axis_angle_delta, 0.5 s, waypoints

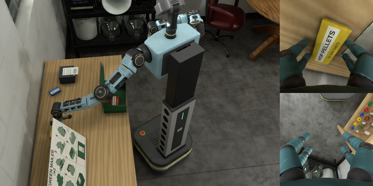R 392 -129 907, 0 0 -100, 0 100 0, 71, tips 19 -44 131, 19 43 131, -19 43 131, -19 -43 131. L 181 771 806, 1 19 -98, -100 6 0, 80, tips 18 48 131, 19 -47 131, -19 -48 132, -19 48 131. Base. Camera -923 898 2395, 52 -36 -77, -57 -82 1

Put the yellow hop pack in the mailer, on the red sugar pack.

right position: 0.0 0.0 0.0; gripper: 7.1; thumb: 0.0 0.0 0.0; index: 0.0 0.0 0.0; middle: 0.0 0.0 0.0; ring: 0.0 0.0 0.0
left position: 0.0 0.0 -0.6; rotation: 0.97 -0.03 -0.24 0.2; gripper: 5.7; thumb: 0.0 -1.1 -0.1; index: 0.0 1.1 -0.1; middle: 0.0 1.1 -0.1; ring: 0.0 -1.3 -0.1
base: 0.0 0.0 0.0
